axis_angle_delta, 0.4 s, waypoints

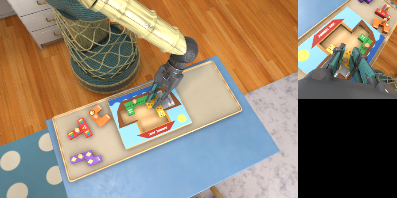R 752 -219 901, 5 -56 -82, -100 -9 0, 23. Camera 960 -483 1694, -26 29 -92, 68 73 4

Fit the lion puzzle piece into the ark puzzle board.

position: -0.3 -0.5 1.4; rotation: 0.49 0.82 -0.30 0.2
